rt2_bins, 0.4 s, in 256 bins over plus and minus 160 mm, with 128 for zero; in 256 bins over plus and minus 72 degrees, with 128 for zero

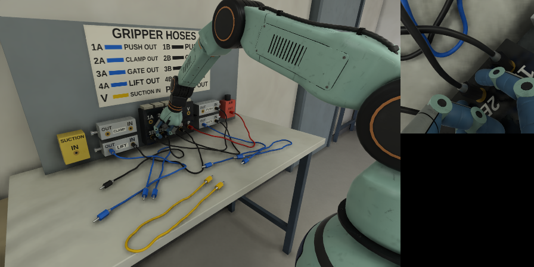R 729 -35 57, 44 10 -89, 88 18 45, 36, tips 0 29 102, 23 6 145, -26 7 145. Base. Camera -42 385 413, 72 -58 -37, -63 -78 -1

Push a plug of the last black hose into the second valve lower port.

0 122 128 128 128 128 123 183 128 128 128 128 128 128 131 124 125 128 128 128
